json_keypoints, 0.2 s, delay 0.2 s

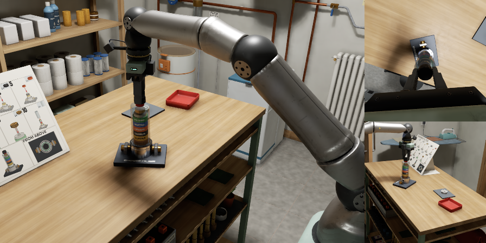R 676 23 212, 0 0 -100, 46 -89 0, 33. Camera 14 778 651, 49 -74 -46, -82 -57 3
{"arm": {"points": [675.1, 23.1, 332.2, 663.4, 46.7, 212.2, 687.6, -0.4, 212.3]}}

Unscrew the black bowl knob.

{"arm": {"points": [675.3, 23.0, 332.2, 666.3, 27.4, 212.2, 684.6, 19.1, 212.2]}}
